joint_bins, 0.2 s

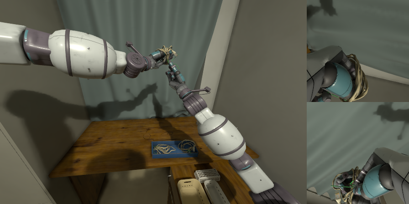R joints 63 30 -28 111 2 -13 -153, 772 -93 740, 18 39 90, 91 29 -30, 0, tips 20 52 153, 25 65 155, 9 56 78. L joints 144 32 -119 100 161 21 92, 814 -90 808, 25 -84 48, -87 2 49, 0, tips 16 -59 150, 30 -59 153, 4 -66 155. Torso joints 521. Base. Head 0 23. Camera 178 0 771, 92 0 -39, 0 -100 0

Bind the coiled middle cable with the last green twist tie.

127 119 131 124 70 122 135 0 128 128 128 128 128 128 128 128 128 135 124 123 123 125 120 137 0 128 128 128 128 128 128 128 128 128 127 128 128 128 128 128
